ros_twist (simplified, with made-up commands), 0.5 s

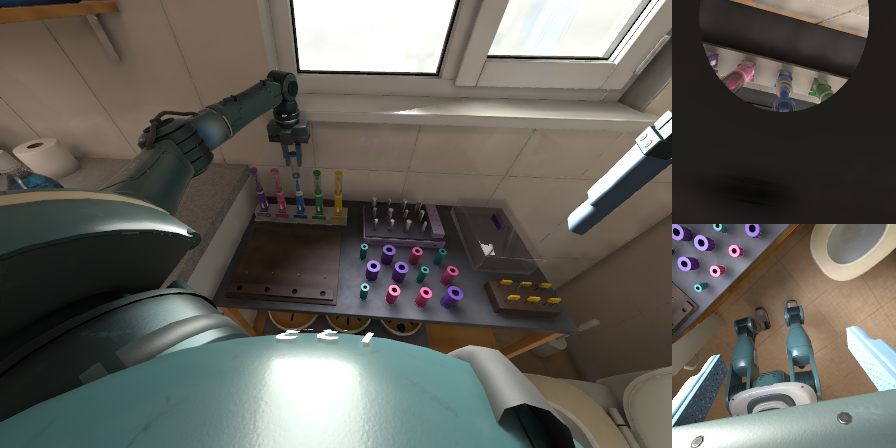R 328 -129 468, 0 0 -100, 0 -100 0, 110. L 555 483 229, 0 0 -100, 47 -88 0, 25. Base. Head 32 47. Camera 97 42 605, 58 36 -73, 53 -85 0

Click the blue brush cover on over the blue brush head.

right_twist: {linear: {x: 0.000, y: 0.000, z: 0.000}, angular: {x: 0.00, y: 0.00, z: 0.00}}
right_gripper: {position: 0.110}
left_twist: {linear: {x: 0.002, y: 0.001, z: -0.101}, angular: {x: 0.00, y: 0.00, z: 0.00}}
left_gripper: {position: 0.021}
cmd_vel: {linear: {x: 0.000, y: 0.000}, angular: {z: 0.000}}
head: {pan: 0.00, tilt: 0.00}
